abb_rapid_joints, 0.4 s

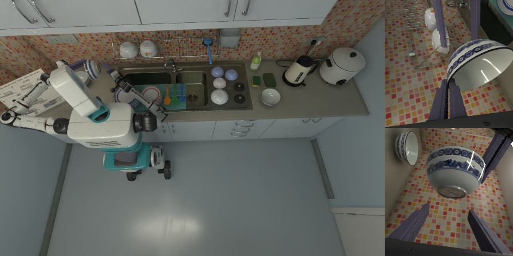R joints 34 7 -47 106 7 -35 112, 567 132 281, 73 69 -1, 0 1 100, 86. L joints 108 83 -102 118 93 -22 91, 563 250 354, 78 -54 -30, -23 19 -95, 5. Torso joints 366. Base. Camera -401 -489 1350, 39 0 -92, -4 -100 -2
T_ROB_R: MoveAbsJ [33.6,7.1,-46.6,106.4,6.9,-35.2,112.3], vmax, fine, tool0;
T_ROB_R: g_MoveTo 86.4;
T_ROB_L: MoveAbsJ [108.3,83.1,-101.5,118.4,93.3,-22.1,90.6], vmax, fine, tool0;
T_ROB_L: g_MoveTo 4.7;
Set_torso [366.3];
Set_base [0.0,0.0,0.0];

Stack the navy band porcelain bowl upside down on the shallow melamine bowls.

T_ROB_R: MoveAbsJ [33.2,5.7,-46.6,105.7,5.9,-35.1,112.2], vmax, fine, tool0;
T_ROB_L: MoveAbsJ [108.3,83.1,-101.6,118.6,93.2,-21.9,90.9], vmax, fine, tool0;
T_ROB_L: g_MoveTo 0.0;
